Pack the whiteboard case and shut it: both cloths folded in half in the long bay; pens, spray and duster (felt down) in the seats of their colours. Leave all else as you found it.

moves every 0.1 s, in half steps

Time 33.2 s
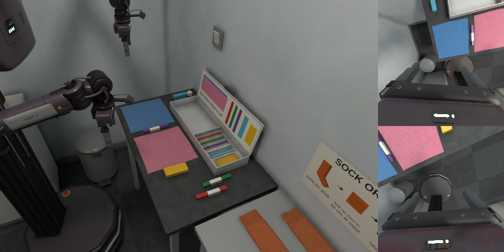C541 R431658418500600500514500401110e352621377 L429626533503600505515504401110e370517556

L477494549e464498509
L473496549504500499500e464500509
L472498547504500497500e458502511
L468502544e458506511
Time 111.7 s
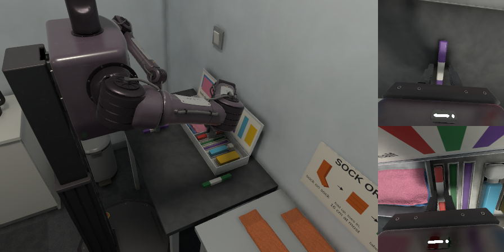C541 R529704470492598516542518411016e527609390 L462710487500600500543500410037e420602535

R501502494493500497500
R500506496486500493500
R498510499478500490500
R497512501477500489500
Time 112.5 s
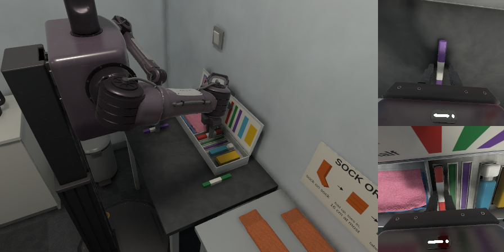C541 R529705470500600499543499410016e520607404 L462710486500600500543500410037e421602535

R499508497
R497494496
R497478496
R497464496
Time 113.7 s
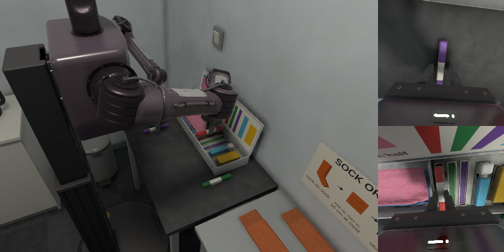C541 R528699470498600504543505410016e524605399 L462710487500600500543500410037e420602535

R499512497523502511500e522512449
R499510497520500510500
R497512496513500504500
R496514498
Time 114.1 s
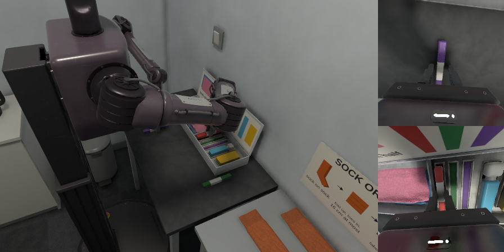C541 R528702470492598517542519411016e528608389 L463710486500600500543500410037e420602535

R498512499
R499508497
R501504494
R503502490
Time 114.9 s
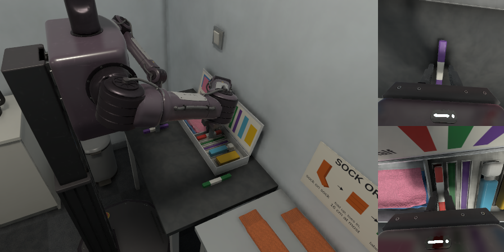C541 R529705470498600504542504410016e524608397 L462710486500600500543500410037e420602535

R496512503486500493500
hold
hold
R500498500
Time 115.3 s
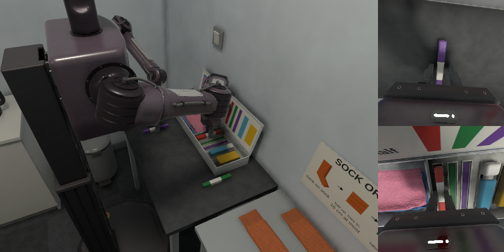C541 R528705470500600500542500409016e520608403 L462710486500600500543500410037e421602535

R502488501
R502484501
R498486499
hold
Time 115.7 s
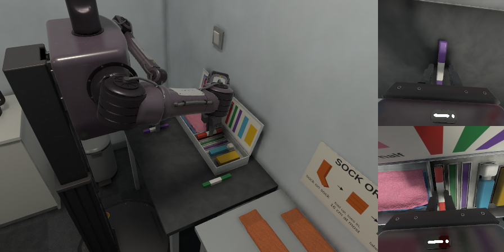C541 R529703471500600500542500409016e521607403 L463710487500600500543500410037e420602535

hold
hold
hold
hold
R498504495
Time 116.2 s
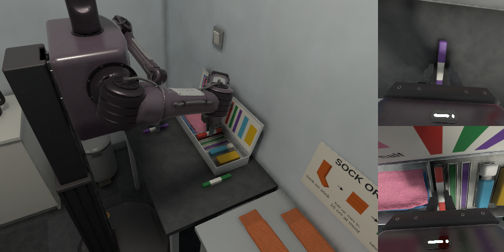C541 R529703471500600500542500409016e521606402 L463710487500600500543500410037e420602535

R498510495
R500510496
R500508496
hold
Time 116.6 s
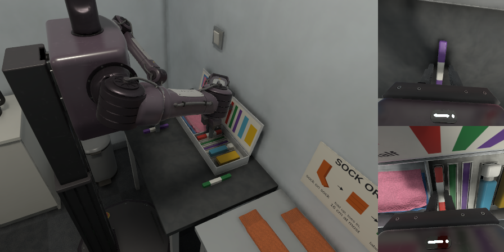C541 R529705471500600500543500410016e521608403 L462710487500600500543500410037e420602535

R498502495
hold
R499502497
R499504497
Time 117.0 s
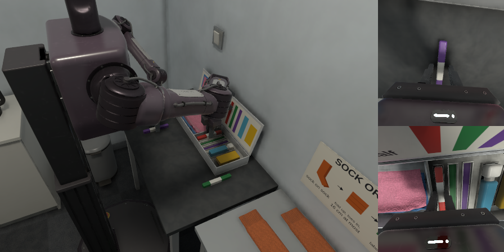C541 R529706471500600500543500410016e520608403 L462710487500600500543500410037e420602535

R499506497
R499504497
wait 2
R499502497500500500510 L501500498500500500473
R499502497500500500504
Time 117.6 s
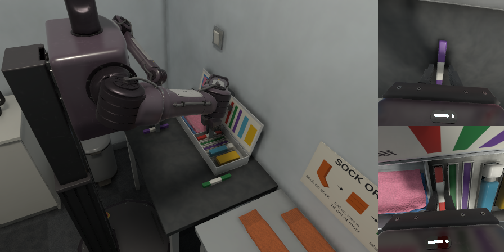C541 R529706471500600500543500410016e520608403 L463710487500600500543500410037e420602535

L498498499
hold
L499498497
hold
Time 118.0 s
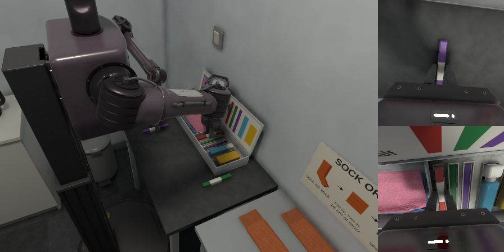C541 R529706471500600500543500410020e520608403 L462710487500600500543500410017e420602535

hold
hold
R498494495 L499498497500500500494
R498482495
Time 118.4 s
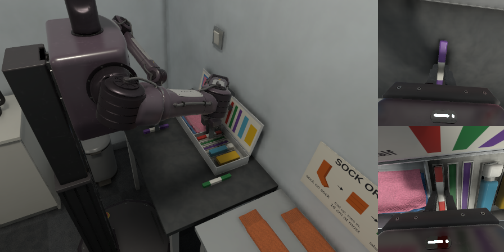C541 R529706470500600500543500410020e520608403 L462710486500600500543500410016e420602535

R499466497 L499488497
R499454497 L498466499
R498452486e519474483 L504444497
R497456465e529476467 L512424493502500501500
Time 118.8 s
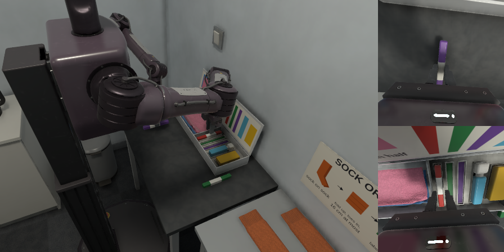C541 R529696469500600500543500410020e524604400 L463701486500600500543500410016e419600536

R498468439 L535430479
R498486412 L566456465
R497500394 L588478456e604504477
R497502390 L593492454e604508468
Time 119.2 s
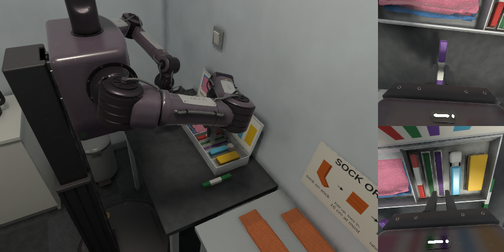C541 R529694449500600500542500409020e532603382 L479693479500600500543501410016e434598534

R495500394 L593498454e597510460
R493500395 L591500453e590510455
R491500394 L590500455e584508449
R494502393 L593498454e577506446
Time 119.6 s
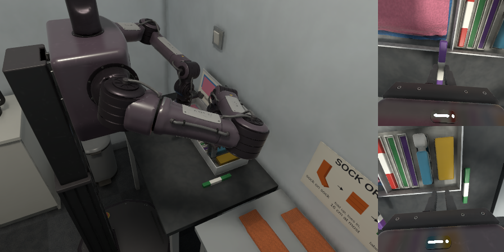C541 R528694425500600500543500410020e535602359 L500693469499600500543501410016e454600524

R496502398 L593498454e573504440
R497500405500498500500 L593500454e572502433
R497498423 L590500456
R496500443 L584498458
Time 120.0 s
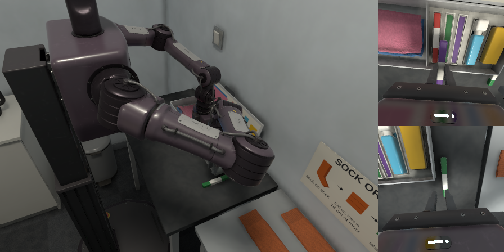C541 R527694406500600501543501410020e532600338 L521693459499600500543501410016e470601509

R496500467 L572498466
R497498488 L554498475
R496498498 L533500487
L512504497
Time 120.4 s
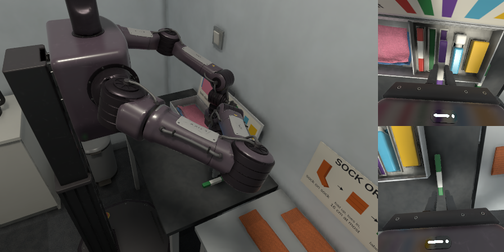C541 R527694403500600500543500410020e530599334 L532693454499600500543501410016e478601498

L500506500
hold
hold
hold
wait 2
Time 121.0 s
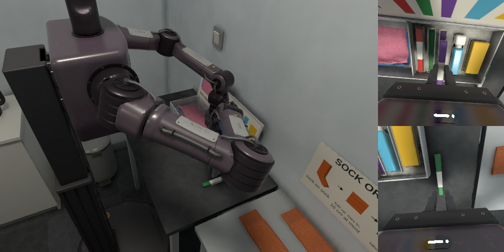C541 R527694403500600500543500410020e530599334 L532694453500600500543501410016e478601497

R498500504 L495500502
hold
L495498502
R497498501
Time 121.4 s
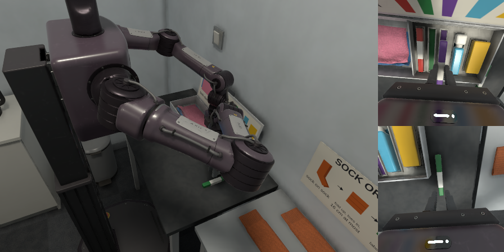C541 R527694404500600500543500410020e531600335 L531694454500600500543500410016e478601498

hold
R499500502500500500504 L499500502
R505514504 L508504506505502503500
R510528507 L516510512513502506500
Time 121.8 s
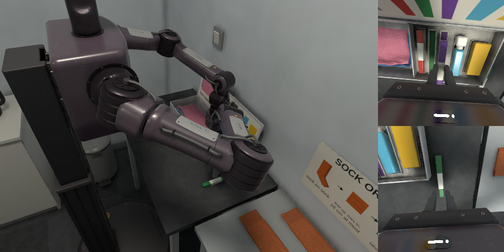C541 R528697404500600500543500410024e531600335 L533695455498600503542504410016e479601496

R512534508 L519514511517500506500
R514536509e505510522 L517520510519500507500
R512536508500502500500 L508522506514500507500
R510534507 L499522502509500504500
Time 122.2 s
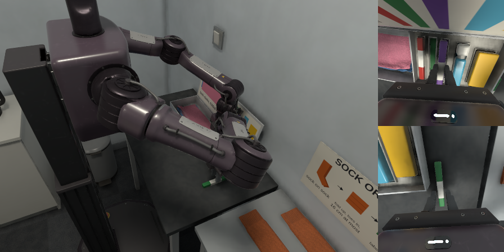C541 R532705406499600500542500409024e531603339 L536700456492599515542517411016e484602482

R504532506 L496520500
R502528505 L497516501503500499500
R499518502 L497512501
L496508500
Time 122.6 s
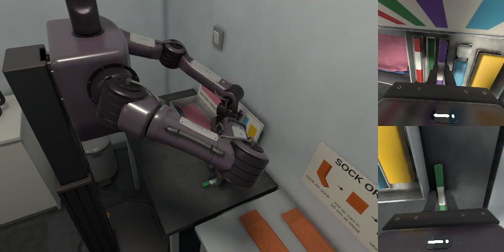C541 R532711406499600500542500409024e531606341 L536704456492598517542518411016e484605478

L496504500
hold
L498500499
L499500497498500499500
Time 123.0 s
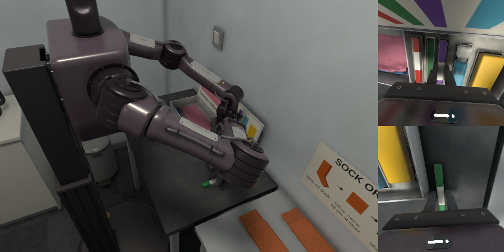C541 R532711406500600500542500409024e531606341 L537704456492598517542518411016e484605477

R497498501 L498502499493500497500
L496504503486500493500
L494506504478500490500
L494504504477500489500
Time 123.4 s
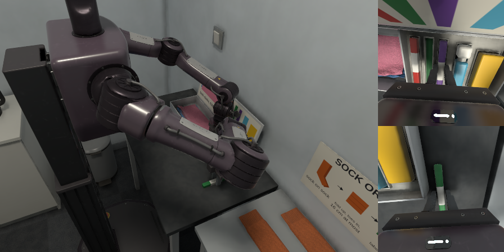C541 R532711406500600500542500409024e531606341 L536706456498600505543505410016e481606487

L496502503484500492500
hold
hold
hold
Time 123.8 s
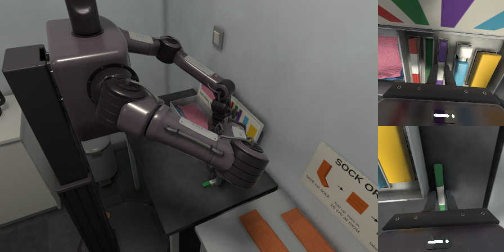C541 R532711406500600500542500409024e531606341 L536706456500600500543500410016e479607492

hold
R497498501498500499486 L496500500500500500510
L495500502500500500509
hold
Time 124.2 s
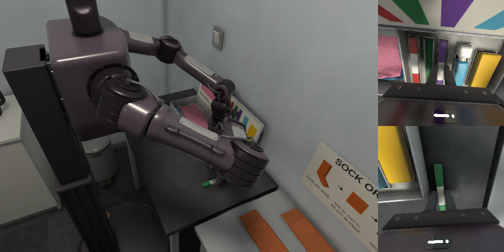C541 R532711406500600500542500409017e531606341 L536706456500600500543500410017e479607492

R497498501 L497500501
hold
hold
L497490501
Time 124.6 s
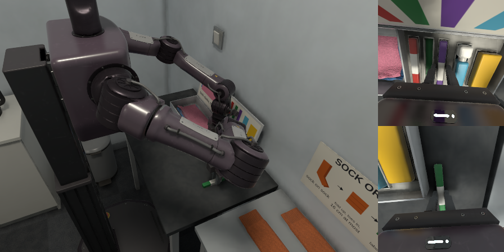C541 R532711406500600500542500409016e531606341 L536706456500600500543500410025e479607492

L497478501e506484501
L497466501
L497458501
R497486501 L488456507500502500500
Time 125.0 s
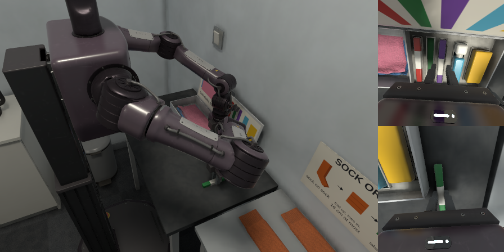C541 R532710406500600500542500409016e531606341 L536698456500600500542500409025e479603494

R497466501 L471458519500508500500
R498442508 L448466535500512500500
R496422518e510468503 L427480550500516500500
R492428540e517472530 L416490560500518500500
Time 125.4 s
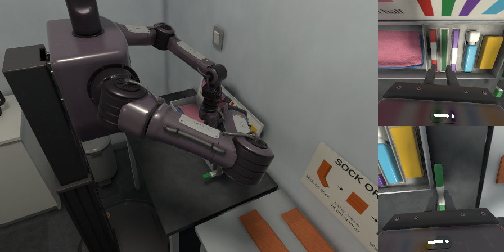C541 R532697409500600500542500409016e532601340 L524692465501600500533500406025e472599507

R491456575e520492569 L413492562499518502500
R488482599e518504597 L413494562499518502500
R487494607e513498608 L413492561500518500500
R488498608e505494611 L413492561500516500500
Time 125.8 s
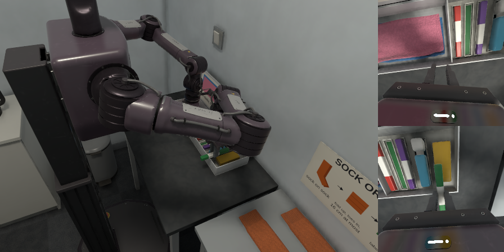C541 R530693431500600499542499409016e536600359 L505691479501600500519500402025e456596524

R487498607e495496608 L412492560500516500500
R487498602e486500604 L412492558502518501500
R489498597 L415492557502518501500
R492500582 L415492557499518502500
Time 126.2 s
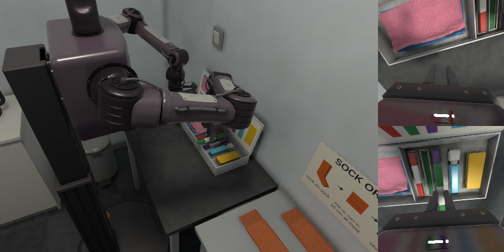C541 R527693453500600499542499409016e533600382 L486689492501600500506500400025e436593534

R492500563 L414492559499518502500
R495500538503500499500 L415492557500518500500
R498504513 L415490557502518501500
L419490554502516501500
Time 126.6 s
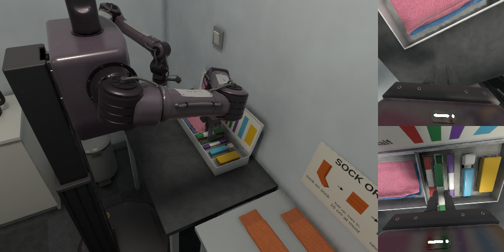C541 R527694461500600500542500409016e529601391 L467687506500600500492500400025e410589538

R500502496 L425492550500514500500
L436494540500514500500
L452496530500510500500
L472496517502506501500
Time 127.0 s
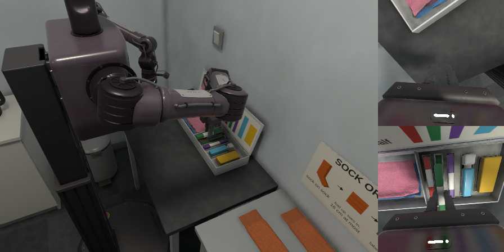C541 R527694461500600500542500409016e529601391 L454687514501600500484500401025e391586535

L488498506
L498498499
hold
hold
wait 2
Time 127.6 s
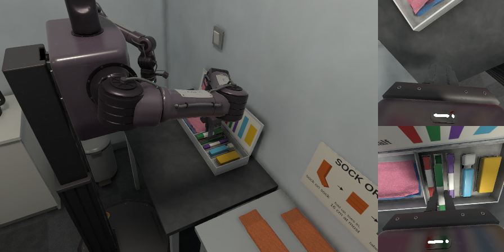C541 R527694461500600500542500409016e529601391 L453686515500600500483500402025e389586534

R498498495 L500498496
L503498495
R500498496
hold
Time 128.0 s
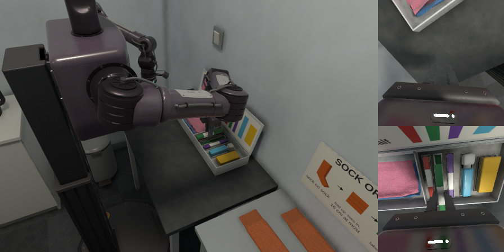C541 R527694460500600500542500409016e529601391 L454686514500600500483500402025e390586534

hold
R508504502507498503500
R517510506514498507500
R521516508518500509500
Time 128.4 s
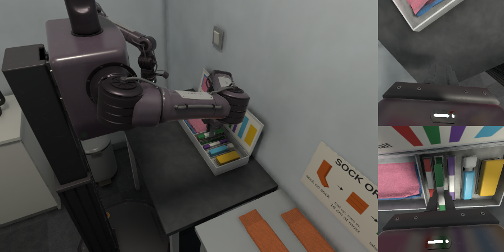C541 R529695461497600505543505410016e530602388 L454686515500600500483500401025e390586534

R519522507518500509500
R510524503514500507500
R503524499512500503500
R499520497
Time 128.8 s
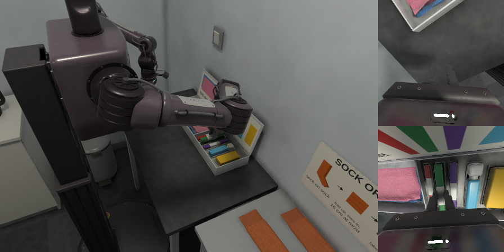C541 R532701463492598516543518411016e531606382 L454686514500600500483500402025e390586534

R497516496
R497512496
R499510497
hold
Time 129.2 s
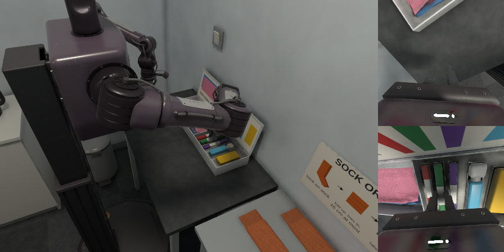C541 R531704463492598517543518411016e530608382 L454686514500600500483500401025e390586534

R500500496
R501500494
hold
R500502496493500497500
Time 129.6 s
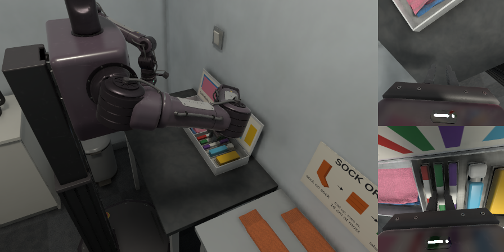C541 R532705462492598517542518411016e530608382 L454686514500600500483500401025e390586534

R499504497484500492500e486490547
R499506497478498490500
R498506499478500490500
R496504498486500493500
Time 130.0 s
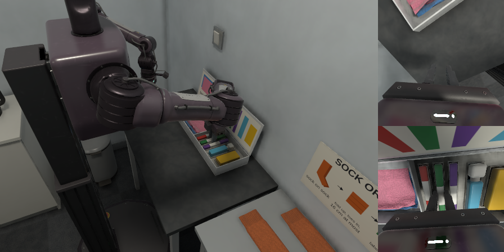C541 R532706463499600502543502410016e526606394 L454686515500600500483500401025e390586534

hold
hold
R500500496
R499500497500500500510 L499498497500500500540
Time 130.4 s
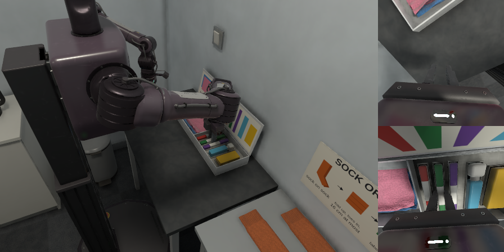C541 R531706463500600500543500410016e526606395 L454686514500600500483500402025e390586534

R499500497500500500508 L498498499500500500540
L498500499500500500540
L499498497500500500540
L499498497500500500540
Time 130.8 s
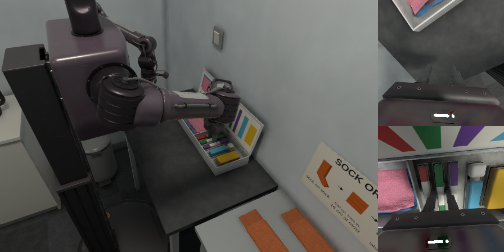C541 R532706462500600500543500410026e525607395 L454686514500600500483500402053e390586534

L499498497500500500540
L499498497500500500540
L499498497500500500540
hold
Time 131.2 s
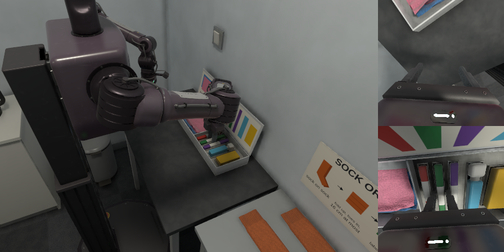C541 R531706463500600500543500410024e525607395 L454686514500600500483500402099e390586534

hold
R499496497 L502498496
R499484497 L518492491501496494500
R499470497 L540482486502492486500
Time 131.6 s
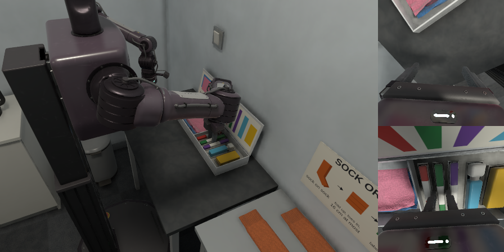C541 R531705463500600500543500410024e526606395 L456686514502600500484500401110e390586534

R499460497 L560474480503488479500
R499456493 L576468475504486473500
R499456479500496500500 L586464473504486469500
R498460459500490500500e523474462 L591462473504484469500e535498510
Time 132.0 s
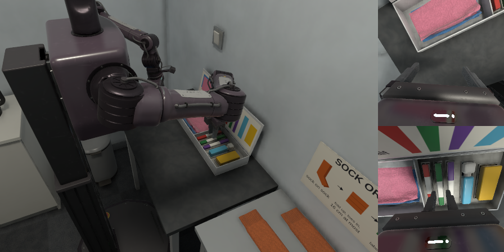C541 R531696461500600500544500410024e529602392 L472679509521598504495505400110e394586535

R497474432500488500500e529480440 L589460472504484469500e540494508
R497488410500486500500e528488418 L589460472504484469500
R495494400500484500500 L589460472504484469500
R495492400500484500500 L589460472505484467500
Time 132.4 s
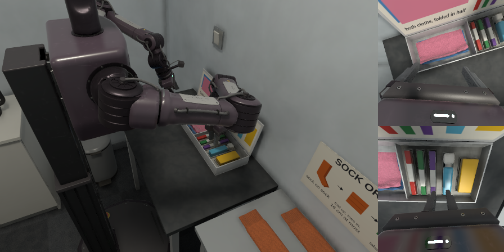C541 R531692443500600500554500416024e535598374 L492671504543590511509508401110e404586538

R495492400500484500500 L586460473504484469500
R495492400499484502500 L587460475504484469500
R497492401499484502500e498482412 L587458475506484469500
R497494401500484500500 L586458473506484469500
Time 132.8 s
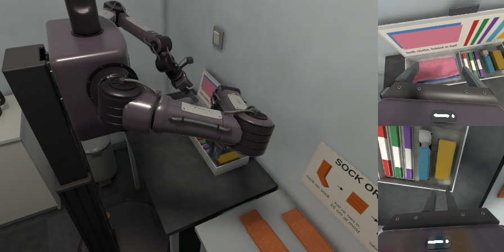C541 R530690421500600500564500423024e536595352 L512662498561577520523507403110e419588538

R495494400500484500500 L586458473505484467500
R494492402500484500500 L584458474504484469500e578512482
R494492402498484499500 L578458475503484470500e577508479
R495494400498484499500 L573462477504486473500
